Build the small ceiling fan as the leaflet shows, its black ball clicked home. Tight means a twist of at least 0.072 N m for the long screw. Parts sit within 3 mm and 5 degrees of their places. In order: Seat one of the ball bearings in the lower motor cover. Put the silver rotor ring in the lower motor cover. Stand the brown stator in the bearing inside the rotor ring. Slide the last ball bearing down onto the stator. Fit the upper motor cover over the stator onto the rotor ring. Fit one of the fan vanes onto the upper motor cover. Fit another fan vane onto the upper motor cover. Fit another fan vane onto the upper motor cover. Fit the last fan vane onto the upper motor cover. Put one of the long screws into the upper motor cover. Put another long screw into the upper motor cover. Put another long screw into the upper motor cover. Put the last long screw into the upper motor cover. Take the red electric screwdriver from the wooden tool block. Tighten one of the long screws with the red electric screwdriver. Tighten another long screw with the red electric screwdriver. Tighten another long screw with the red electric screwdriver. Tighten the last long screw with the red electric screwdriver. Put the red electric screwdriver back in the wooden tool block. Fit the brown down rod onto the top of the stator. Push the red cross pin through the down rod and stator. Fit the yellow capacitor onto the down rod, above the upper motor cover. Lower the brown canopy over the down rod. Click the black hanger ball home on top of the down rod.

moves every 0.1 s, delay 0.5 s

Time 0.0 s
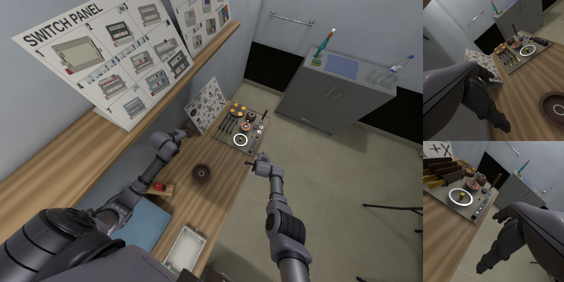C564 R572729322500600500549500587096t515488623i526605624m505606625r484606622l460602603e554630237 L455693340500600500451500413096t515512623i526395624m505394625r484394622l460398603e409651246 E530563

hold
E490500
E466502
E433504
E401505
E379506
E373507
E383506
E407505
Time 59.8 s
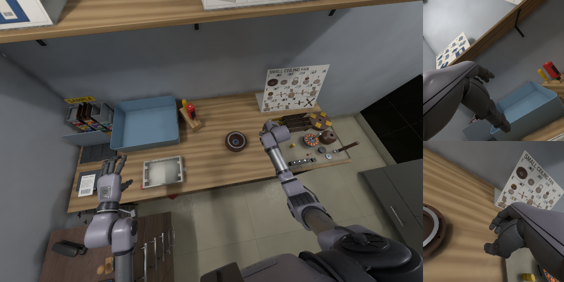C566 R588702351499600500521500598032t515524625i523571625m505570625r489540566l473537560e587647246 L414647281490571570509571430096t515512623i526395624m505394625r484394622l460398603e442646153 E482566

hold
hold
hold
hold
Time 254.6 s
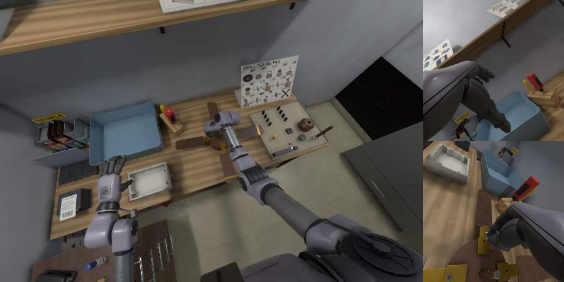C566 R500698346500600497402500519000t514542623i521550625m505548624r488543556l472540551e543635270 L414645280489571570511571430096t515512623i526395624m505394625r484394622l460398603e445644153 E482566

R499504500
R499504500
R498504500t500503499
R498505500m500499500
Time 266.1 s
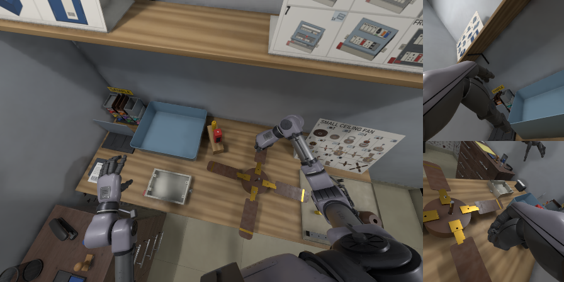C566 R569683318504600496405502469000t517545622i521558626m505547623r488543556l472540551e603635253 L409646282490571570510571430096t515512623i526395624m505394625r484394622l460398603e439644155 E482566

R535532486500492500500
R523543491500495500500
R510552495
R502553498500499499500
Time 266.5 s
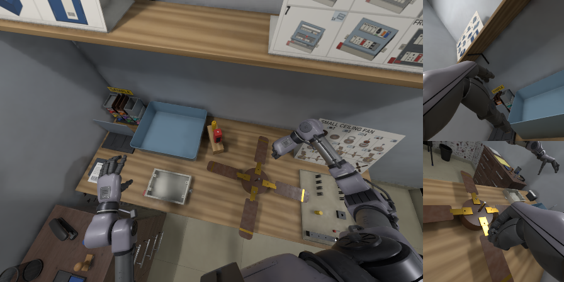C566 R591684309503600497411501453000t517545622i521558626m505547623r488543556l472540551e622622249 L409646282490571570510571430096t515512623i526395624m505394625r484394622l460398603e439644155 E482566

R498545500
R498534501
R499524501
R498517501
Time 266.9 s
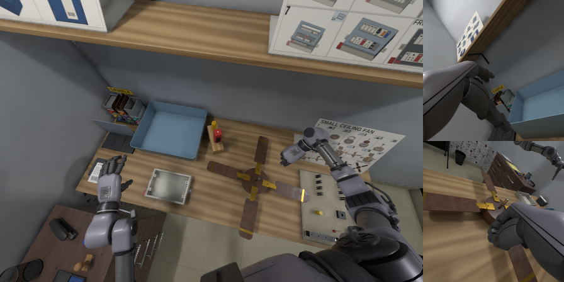C566 R605700304501600497416499445000t517545622i521558626m505547623r488543556l472540551e622622247 L409646282490571570510571430096t515512623i526395624m505394625r484394622l460398603e439644155 E482566

R499510500
R500503500
hold
hold
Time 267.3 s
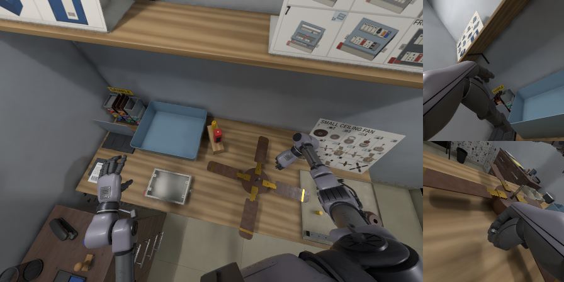C566 R607720302501600497416499445000t517545622i521558626m505547623r488543556l472540551e609635250 L411648281490571570510571430096t515512623i526395624m505394625r484394622l460398603e441647154 E482566

R500500501t498492503m500509502r500498507l501498506
R502501502t498488503i500502500m500513502
R502501502t498486502i501506500m500515502
R502500502t499487500i501510499m500515500r500499505l500499504
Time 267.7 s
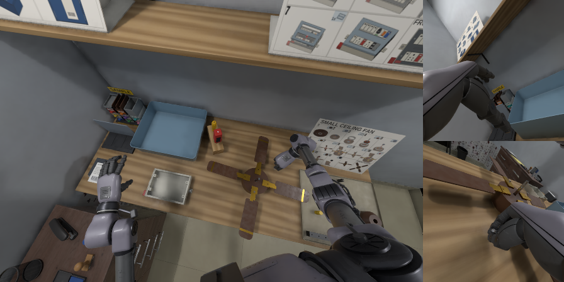C566 R606723302502600497416500445000t517545622i521558626m505547623r488543556l472540551e606637252 L411648281490571570510571430096t515512623i526395624m505394625r484394622l460398603e440647154 E482566

R503501501t500488500i501514499m500516500
R503501501t500489500i501513499m500515499
R502501502t500493500i501506500m500506500
R502501502i500501501
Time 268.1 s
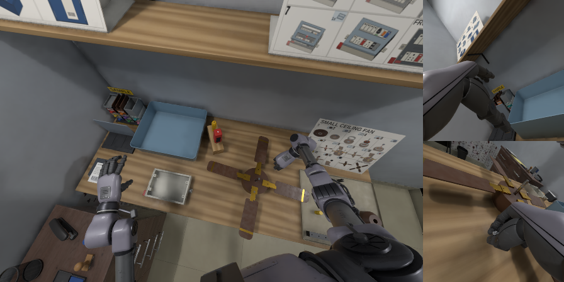C566 R607723302502600497416500445005t515537625i521559626m505556625r489541562l473538556e605637253 L411648281490571570510571430096t515512623i526395624m505394625r484394622l460398603e440647154 E482566

R502500502i500498501m500497501
R503500501
R503501501
R503501502
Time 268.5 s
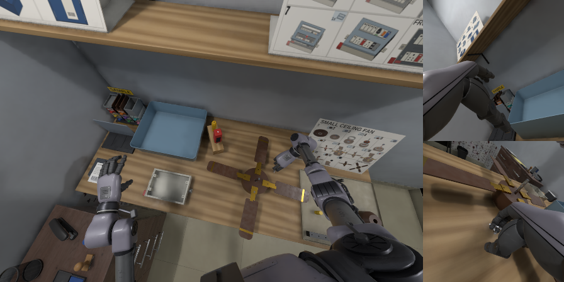C566 R606722305502600497417500445036t515523625i523574625m505575625r489540566l473537559e603634257 L409646282490571570510571430096t515512623i526395624m505394625r484394622l460398603e439644155 E482566

R502501502
R502501502
hold
hold
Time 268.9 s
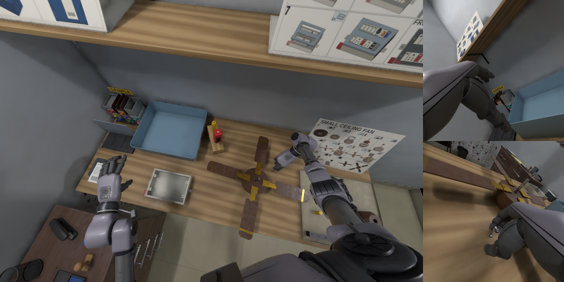C566 R608722305502600497417500445036t515521624i523572626m505573626r489540566l473537559e602634258 L409646282490571570510571430096t515512623i526395624m505394625r484394622l460398603e439644155 E482566

hold
hold
hold
R501492501500502500500
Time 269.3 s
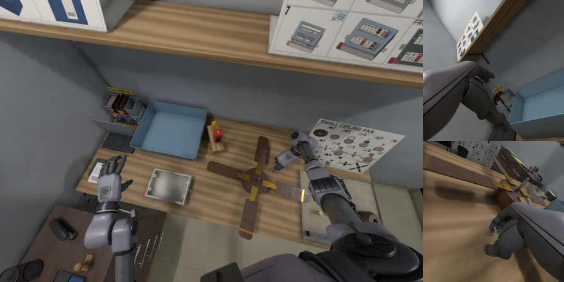C566 R608722306502600497416500445036t515521624i523572626m505572626r489540566l473537559e601633260 L409646282490571570510571430096t515512623i526395624m505394625r484394622l460398603e439644155 E482566

R501486503500504500500
R502490504500507500500
R501497506500510501500
R500500507500511501500
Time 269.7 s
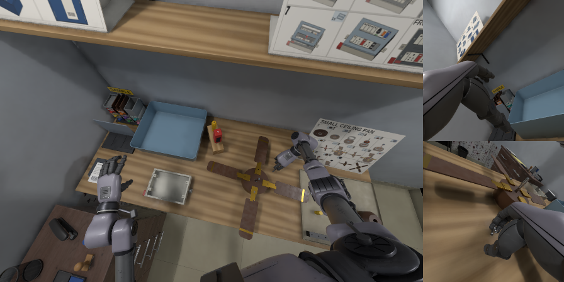C566 R608722306502600497417500445036t515521624i523572626m505572626r489540566l473537559e601633261 L409646282490571570510571430096t515512623i526395624m505394625r484394622l460398603e439644155 E482566

R501500507500511500500
R501500507500512500500
R501500507500512500500
R502500507500512500500
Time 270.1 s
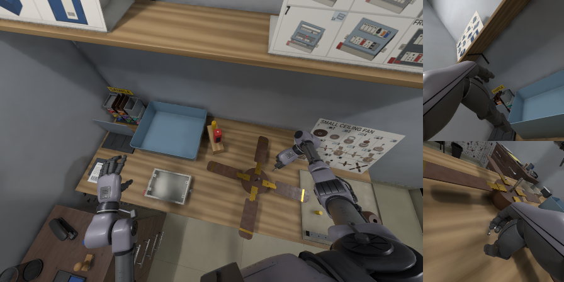C566 R611721306502600497412500452036t515521624i523572626m505572626r489540566l473537559e606635256 L411648281490571570510571430096t515512623i526395624m505394625r484394622l460398603e440647154 E482566

R502500507500511500500
R501501507501511500500
R500501507501511500500
R501500506500511500500
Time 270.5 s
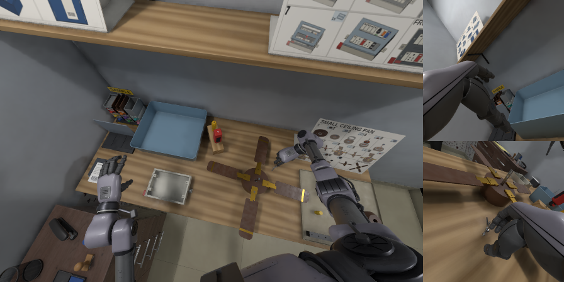C566 R609719311501600496405500468036t515521624i523572626m505572626r489540566l473537559e606631259 L409646282490571570510571430096t515512623i526395624m505394625r484394622l460398603e439644155 E482566

R502500507500511500500
R502500507500511500500
R501500507500511500500
R501500507500512500500
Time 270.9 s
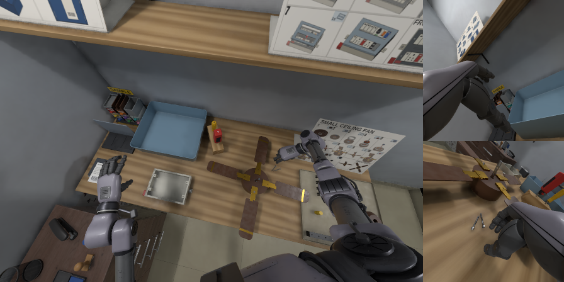C566 R610719314501600496401500484036t515521624i523572626m505572626r489540566l473537559e607630259 L409646282490571570510571430096t515512623i526395624m505394625r484394622l460398603e439644155 E482566

R501502507501511500500
R501508505501508500500
R500513503500505500500
R499509501
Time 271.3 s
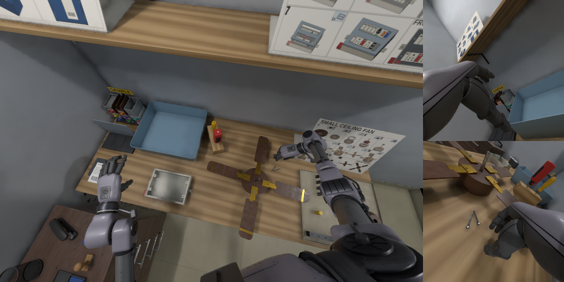C566 R610719317500600496400500501036t515521624i523572626m505572626r489540566l473537559e609629259 L409646282490571570510571430096t515512623i526395624m505394625r484394622l460398603e439644155 E482566

hold
hold
hold
R501501500t500498500i500502500m500502500
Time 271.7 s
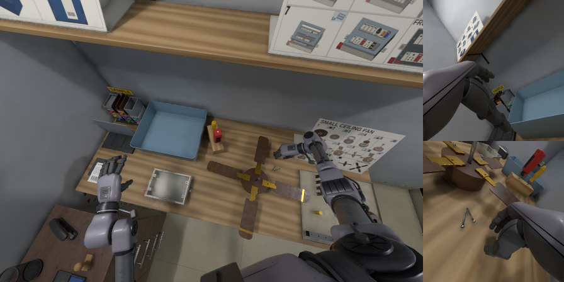C566 R612723317499600496401500516036t515521624i523572626m505572626r489540566l473537559e610631257 L411648281490571570510571430096t515512623i526395624m505394625r484394622l460398603e440647154 E482566

R502501500t500495500i500505500m500505500
R503501500t500492500i501508500m500508500
R503500500501500500500t500490500i501510500m500510500
R502500500t500489500i501511500m500511500
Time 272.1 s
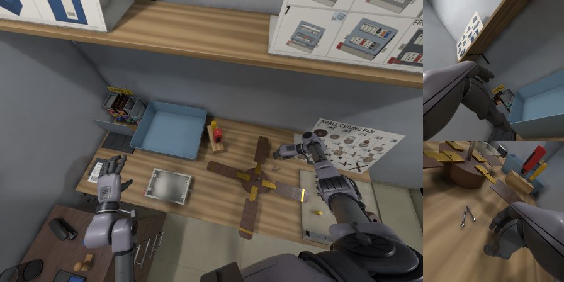C566 R612725317500600496401500516036t515521624i523572626m505572626r489540566l473537559e608632259 L411648281490571570510571430096t515512623i526395624m505394625r484394622l460398603e440647154 E482566

R503501499t500488500i501511500m500511500
R503500500t500488500i501511500m500511500
R503500500t500490500i501509500m500510500
R503501499
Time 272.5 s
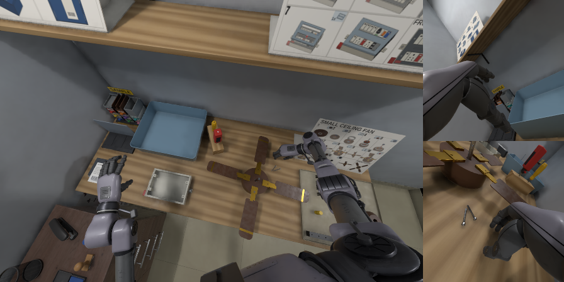C566 R613725317500600496401500516048t515516624i523578626m505579626r489540566l473537559e608631260 L411648281490571570510571430096t515512623i526395624m505394625r484394622l460398603e440647154 E482566

R503501499
R503500499
R503500500
R503500500
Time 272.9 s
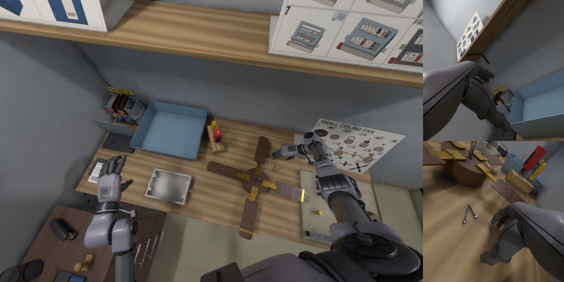C566 R613723319500600497401500516076t515501625i525593626m505592626r489540566l473537559e607629262 L409646282490571570510571430096t515512623i526395624m505394625r484394622l460398603e439644155 E482566

R502500500
R503501499
R503501499
hold
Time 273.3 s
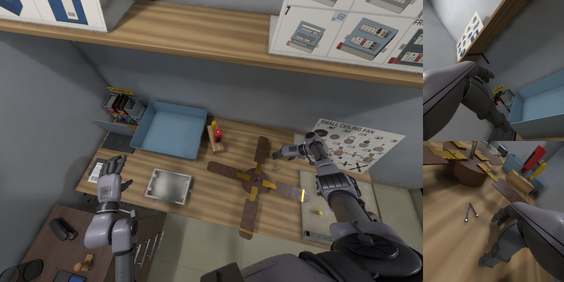C566 R614723319500600497401500516085t514497624i525596626m505597626r489540566l473537559e606628263 L409646282490571570510571430096t515512623i526395624m505394625r484394622l460398603e439644155 E482566

hold
hold
R501493500
R501485500
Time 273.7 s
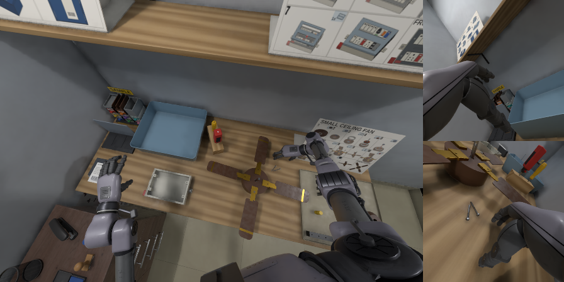C566 R617726317500600497401500517085t514497624i525596626m505597626r489540566l473537559e607630263 L411648281490571570510571430096t515512623i526395624m505394625r484394622l460398603e440647154 E482566

R501479499
R500477500
R499479500
R500484500
R500492500
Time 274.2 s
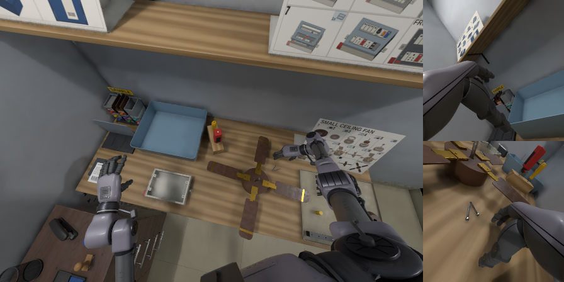C566 R615722319500600497401500516085t514497624i525596626m505597626r489540566l473537559e607628264 L409646282490571570510571430096t515512623i526395624m505394625r484394622l460398603e439644155 E482566

hold
hold
R500500500
hold
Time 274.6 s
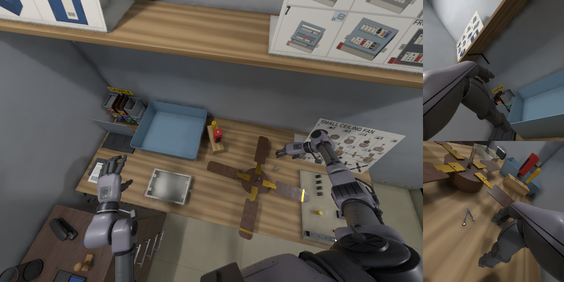C566 R616713319500600497401501516085t514497624i525596626m505597626r489540566l473537559e616625254 L409646282490571570510571430096t515512623i526395624m505394625r484394622l460398603e439644155 E482566

Rt500499500i500502500m500494499
Rt501496500i501505500m500472491
Rt501493499i501507499m500456474
Rt501492499i501506499m500456455
hold
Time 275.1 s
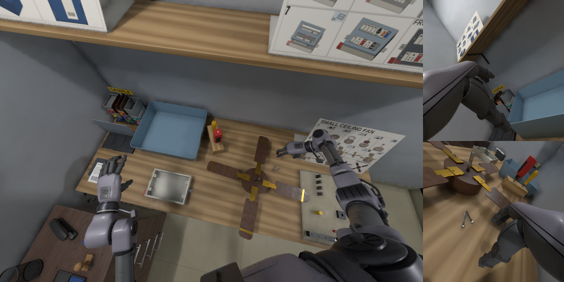C566 R615711319500600497401500516085t514497624i525596626m505597626r489540566l473537559e618624253 L409646282490571570510571430096t515512623i526395624m505394625r484394622l460398603e439644155 E482566

Rt500497499
Rm500498493
Rm500500494
R500498500t500507502i500498501
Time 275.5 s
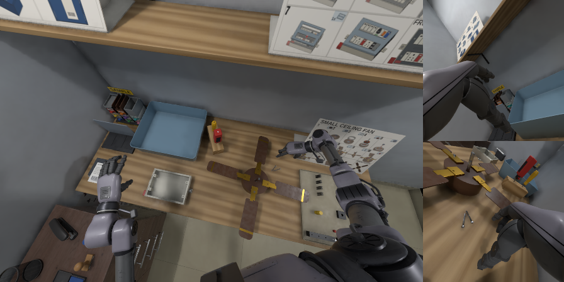C566 R615711319500600497401500516074t515492624i526602625m505560609r489540566l473537559e618624253 L409646282490571570510571430096t515512623i526395624m505394625r484394622l460398603e439644155 E482566

R498490501500501500500t500510502i500495501
R495481502500502500500t499513501i499492501
R485475508499506501500t500512498i499491500
R473476514499510502500t500510494i499490500
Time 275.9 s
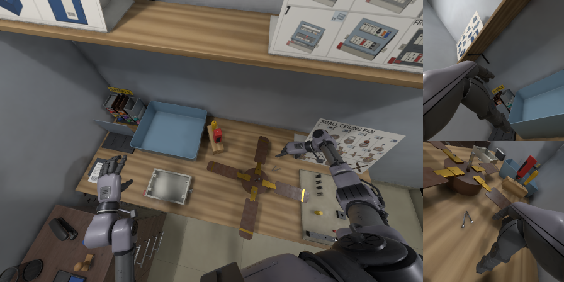C566 R615711319500600497401500516071t515488623i526605625m505543578r489540566l473537559e618624253 L409646282490571570510571430096t515512623i526395624m505394625r484394622l460398603e439644155 E482566

R463483519499512502500t500509490i499490496
R459490520498514501500t500509487i499490491
R456495522499515501500t500510489i499490487
R456498523499515501500t500510494i499491488
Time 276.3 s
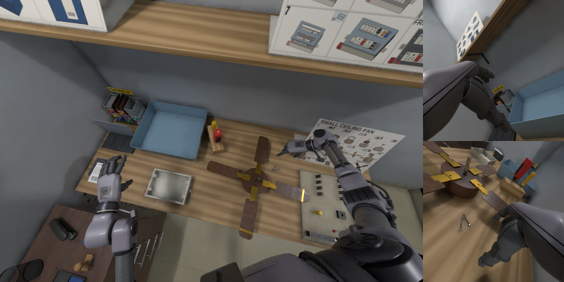C566 R614705319500600497402501519056t515500625i525598626m505544574r489540566l473537559e621622250 L409646282490571570510571430096t515512623i526395624m505394625r484394622l460398603e439644155 E482566

R458500522499515502500t500511497i499491492
R461500520499514501500t500510499i499490497
R470500515500510501500t500510499i499490499
R479500510500507501500t500508500i499490500
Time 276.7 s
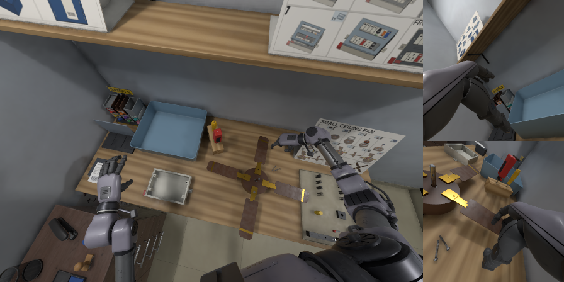C566 R598699328497600494407500537036t515513613i524583620m505544574r489540566l473537559e622623248 L409646282490571570510571430096t515512623i526395624m505394625r484394622l460398603e439644155 E482566

R490500506500504500500t500496500i500499499
R497500502t500498499i500498498m500500498r500501498l500501498
Rt500494500i500498500m500499500r500501500l500501500
Rt500501500m500500501l500500501
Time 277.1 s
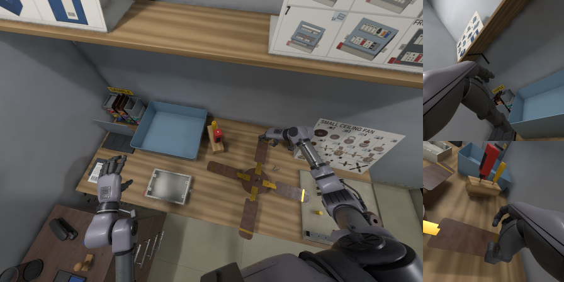C566 R580699336494600493417499556018t515525608i523571610m505544574r489540566l473537559e610632249 L409646282490571570510571430096t515512623i526395624m505394625r484394622l460398603e440644156 E482566

Rt500504500i500497501r500500501
Rt500504500
Rt500504500
R500500499t500499500i500499500
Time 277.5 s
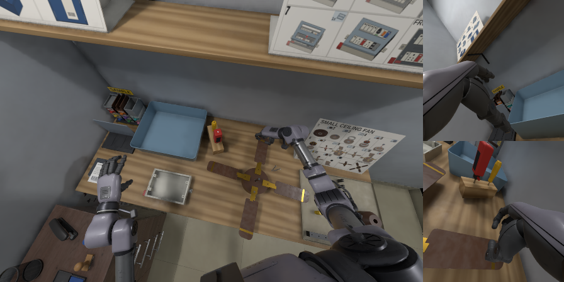C566 R576698339494600494420499560014t515526608i523566608m505544573r489540565l473538558e605635250 L409646282490571570510571430096t515512623i526395624m505394625r484394622l460398603e439644155 E482566

Rt501502499i500496499m500500498r500500498l500500498
Rt500501500i500499500m500499500r500499500l500501500
Ri500499500
Rt500501501i500502501m500500501r500500501l500500501
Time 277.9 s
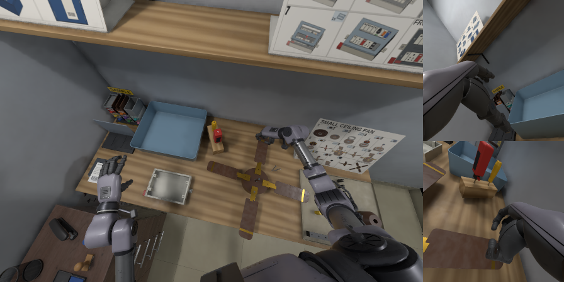C566 R576698339494600494420499560009t515529608i522562609m505544574r489541566l473537560e606635250 L409646282490571570510571430096t515512623i526395624m505394625r484394622l460398603e439644155 E482566

B499501496
B495501486
B491502472
B487504457
B483506445
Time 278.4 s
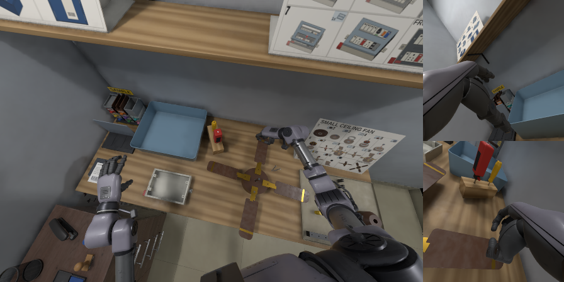C566 R576698338494600494420499560006t516531608i522560609m505543574r489540566l473538560e606635250 L409646282490571570510571430096t515512623i526395624m505394625r484394622l460398603e439644155 E482566

B480507437
R500501499 B479507430
B478507428
B478507428
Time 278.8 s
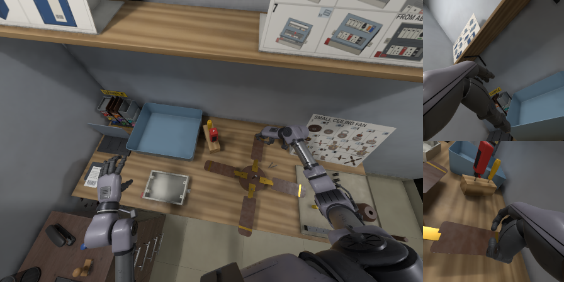C567 R579694334494600494421499561007t516531609i522562610m505544574r489540566l473538560e606631247 L411642280491571570509571430096t515512623i526395624m505394625r484394622l460398603e440640152 E482566

B479507430
B482506438
B485505448
B488504461
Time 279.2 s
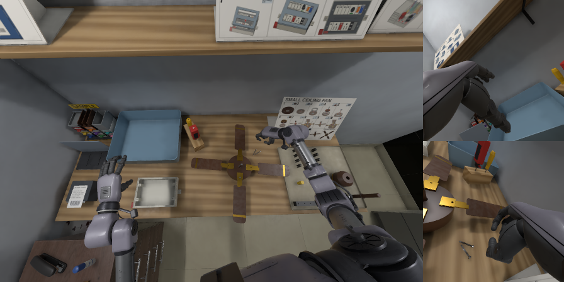C566 R583700335493600494421499562007t516531609i522562610m505544574r489540566l473538560e608636250 L414647284492571570508571430096t515512623i526395624m505394625r484394622l460398603e442645156 E482566

B492502476
B497501490
hold
hold
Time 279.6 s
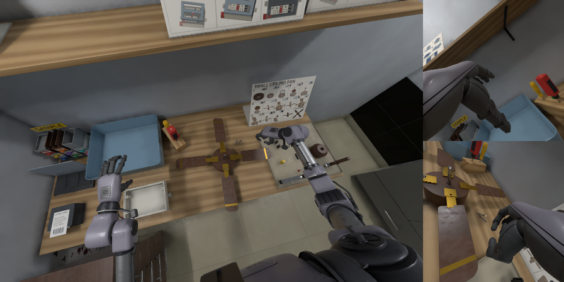C566 R580700334493600494421498561007t516531609i522562610m505544574r489540566l473538560e607637247 L412647280491571570509571430096t515512623i526395624m505394625r484394622l460398603e441646153 E482566

hold
hold
hold
hold
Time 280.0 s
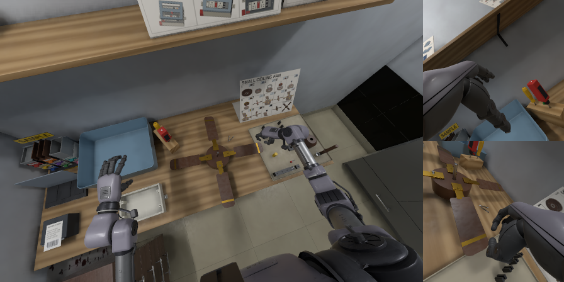C566 R578703337493600494420498560007t516531609i522562610m505544574r489540566l473538560e607640249 L411651281490571570510571430096t515512623i526395624m505394625r484394622l460398603e441649155 E482566

R489500506500504500500
R477500512499508501500
R463500519499512501500
R457500522499515501500
R452502525499517501500
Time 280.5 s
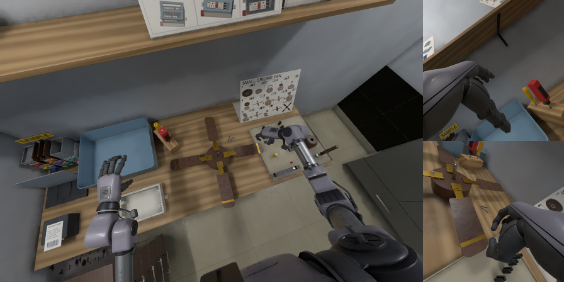C566 R578703337494600494420499560007t516531609i522562610m505544574r489540566l473538560e607640249 L411651281490571570510571430096t515512623i526395624m505394625r484394622l460398603e441649155 E482566

R451505525499517500500
R455513524499516500500
R459524522499514501500
R468535516499511500500
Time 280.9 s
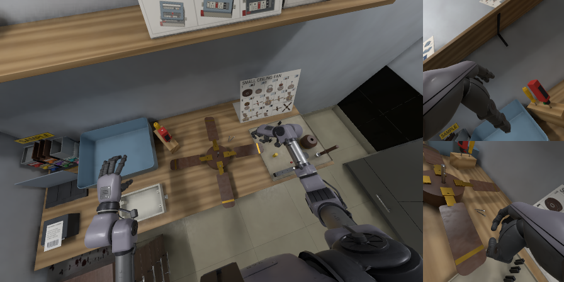C566 R569704342492599493427499568007t516531609i522562610m505544574r489540566l473538560e598645251 L411651281490571570510571430096t515512623i526395624m505394625r484394622l460398603e441649155 E482566

R479541510500507499500
R490538504
R498529501501501500500
R501516500501501500500
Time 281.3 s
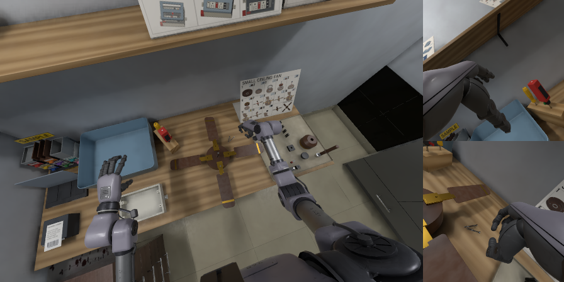C566 R549706352489599493445500584007t516531609i522562610m505544574r489540566l473538560e576650256 L411651281490571570510571430096t515512623i526395624m505394625r484394622l460398603e441649155 E482566

hold
hold
hold
hold
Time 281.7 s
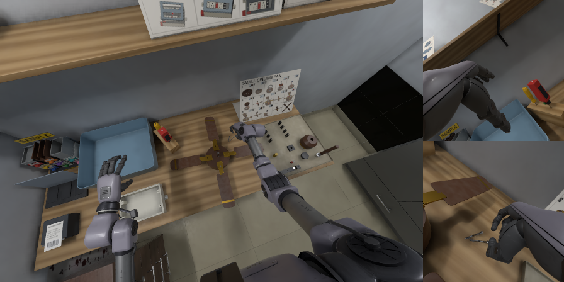C566 R538722357487599493455501589007t516531609i522562610m505544574r489540566l473538560e562647264 L411651281490571570510571430096t515512623i526395624m505394625r484394622l460398603e441649155 E482566

R500500501
hold
R500500501
hold
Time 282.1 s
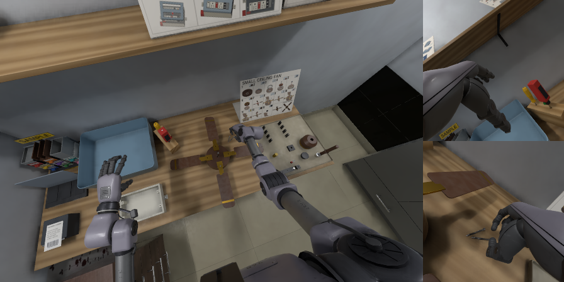C566 R539726357487599494456500590007t516531609i522562610m505544574r489540566l473538560e561647265 L411651281490571570510571430096t515512623i526395624m505394625r484394622l460398603e441649155 E482566

hold
R500508500
R500515500
R500516500
R500514500
